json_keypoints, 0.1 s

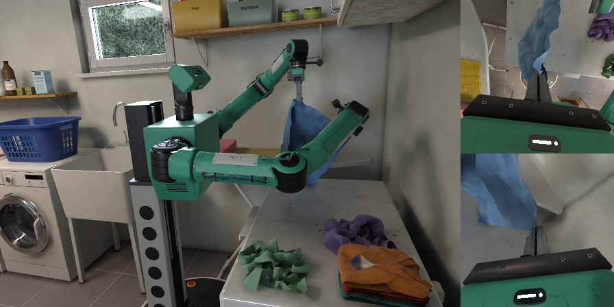R 689 166 260, -2 85 -53, 66 41 63, 2. L 499 226 408, 3 -12 -99, -5 -99 12, 2. Base. Camera 508 -1177 551, -22 94 -26, 98 21 -6
{"right": {"points": [692.0, 64.3, 323.9, 682.2, 161.4, 253.2, 696.7, 170.3, 266.8]}, "left": {"points": [495.6, 240.5, 526.8, 498.3, 214.4, 409.1, 499.4, 236.7, 406.4]}, "base": [0.0, 0.0, 0.000]}

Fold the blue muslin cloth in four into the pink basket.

{"right": {"points": [699.5, 81.5, 341.1, 691.0, 175.6, 266.5, 702.5, 185.1, 279.8]}, "left": {"points": [488.1, 243.7, 522.3, 490.0, 221.5, 403.7, 491.5, 246.0, 401.7]}}
